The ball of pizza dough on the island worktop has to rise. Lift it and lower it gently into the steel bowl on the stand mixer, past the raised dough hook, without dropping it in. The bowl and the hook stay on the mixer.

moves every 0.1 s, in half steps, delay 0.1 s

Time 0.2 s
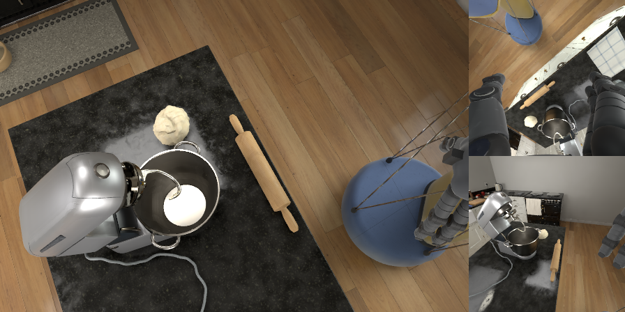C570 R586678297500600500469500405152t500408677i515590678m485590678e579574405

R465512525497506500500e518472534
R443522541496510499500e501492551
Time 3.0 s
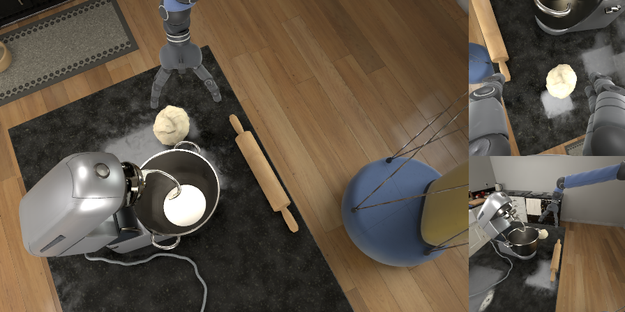C570 R449753386498589455400494493152t500408677i515590678m485590678e557647461

R449546528490522494500
R467532516493516496500
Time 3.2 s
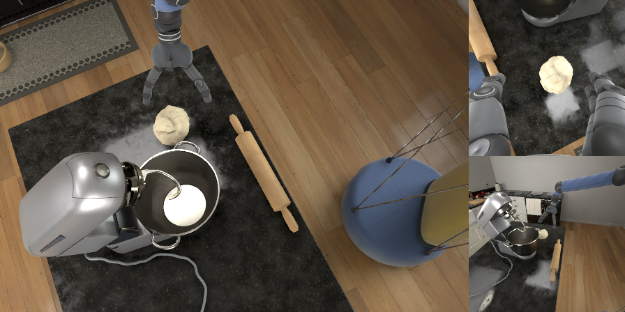C570 R442760391497588452400498503152t500408677i515590678m485590678e555656455

R483514507497508497500
R496502499500504500500
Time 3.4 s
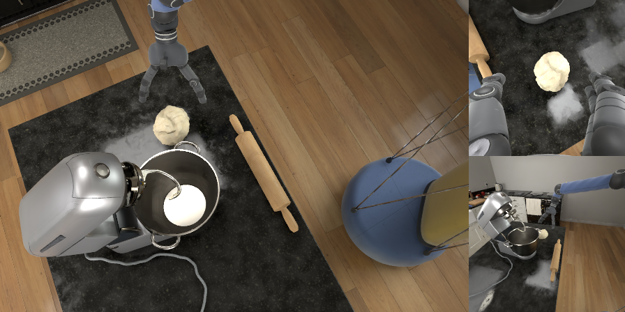C570 R439763393496586450400500508152t500408677i515590678m485590678e554661451

hold
hold
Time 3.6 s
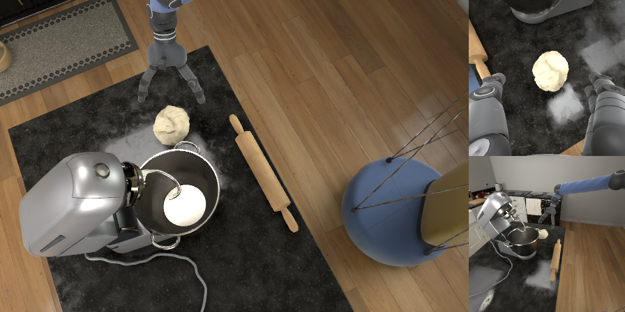C570 R438763393496587450400500508152t500408677i515590678m485590678e553662449

hold
hold
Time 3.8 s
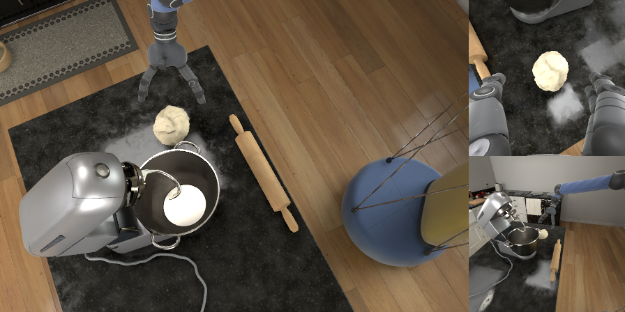C570 R438763393496587450400500508152t500408677i515590678m485590678e553662450

hold
R505498494
hold
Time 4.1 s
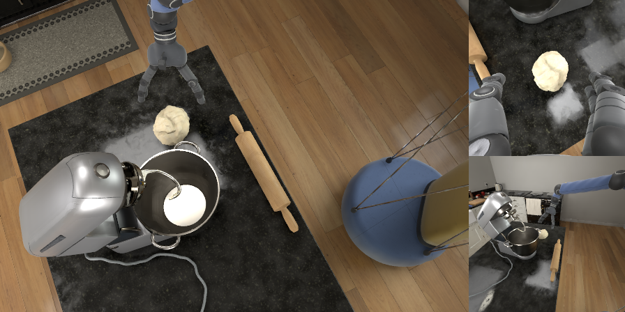C570 R438763392496587450400500508152t500408677i515590678m485590678e553662450

R507498495
hold
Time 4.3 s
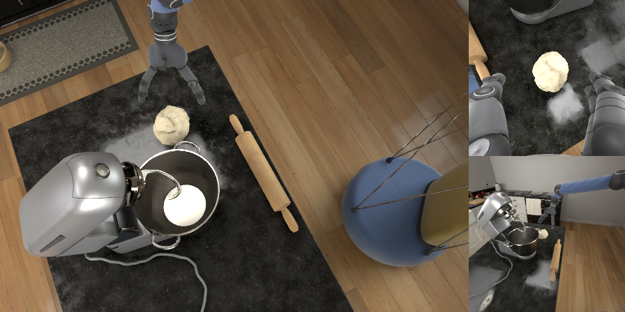C570 R438763392496587450400500508152t500408677i515590678m485590678e553662450

R504498498
Rt500503500i500497500m500497500
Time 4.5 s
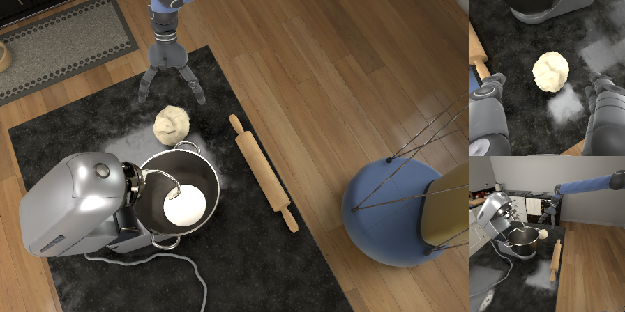C570 R439763392496587450400500508152t500408677i515590678m485590678e553662451

R502506494t500512500i500489500m500489500
R501514490i500488500m500488500
